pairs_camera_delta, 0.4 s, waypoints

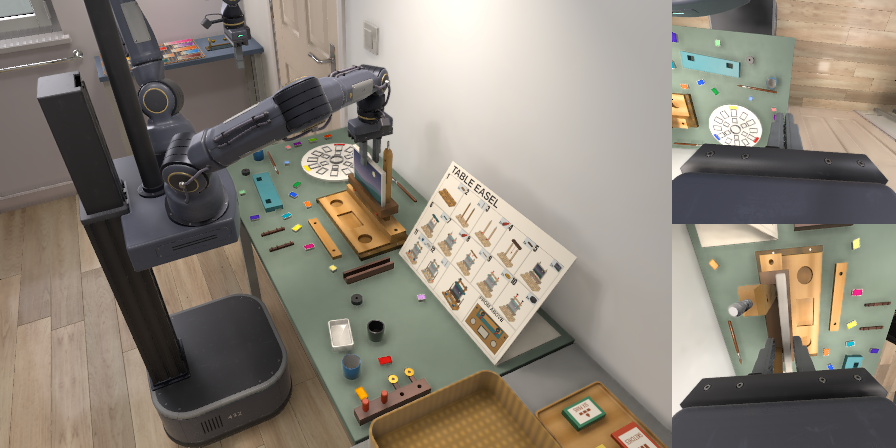R 92 -177 1362, 3 80 61, -91 28 -32, 25. L -312 -520 1623, 3 79 62, -41 -55 73, 2. Base. Camera 911, -4 -79 -62

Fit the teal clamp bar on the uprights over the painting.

R: position x=-30 y=-38 z=-11 rotation rx=+0.0 ry=+0.4 rz=+0.3 | L: position x=+0 y=+0 z=+0 grip=+4 | base forward=+0 left=+0 turn_left=+0.0
